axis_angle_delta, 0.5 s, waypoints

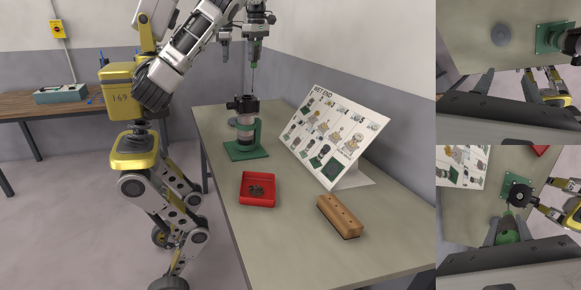R 430 82 406, -1 -1 -100, -83 -55 1, 32. L 360 301 368, 0 0 -100, -31 -95 0, 58. Base. Camera 118 -868 565, 14 86 -49, 98 -17 -2

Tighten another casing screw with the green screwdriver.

right position: 0.1 0.1 0.0; rotation: 0.01 0.00 1.00 65.1; gripper: 2.3
left position: 0.0 0.0 -0.1
